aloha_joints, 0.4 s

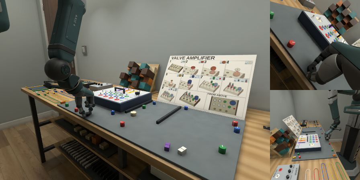R joints 12 72 130 -61 0, 415 -60 24, 4 -1 -100, 98 -21 4, 9, tips 15 30 124, 15 64 126, 7 43 66. Torso joints 818. Base. Camera -104 -406 266, 94 23 -23, 24 -97 -1
[0.209, 1.257, 2.265, -1.067, 0.002, 0.10, 0.015, 0.030, 0.124, 0.015, 0.064, 0.126, 0.007, 0.043, 0.066, 0.818, 0.000, 0.000, 0.000]

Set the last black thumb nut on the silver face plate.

[0.204, 1.215, 2.293, -1.053, 0.003, 0.00, 0.016, 0.039, 0.122, 0.017, 0.054, 0.123, 0.007, 0.043, 0.063, 0.818, 0.000, 0.000, 0.000]
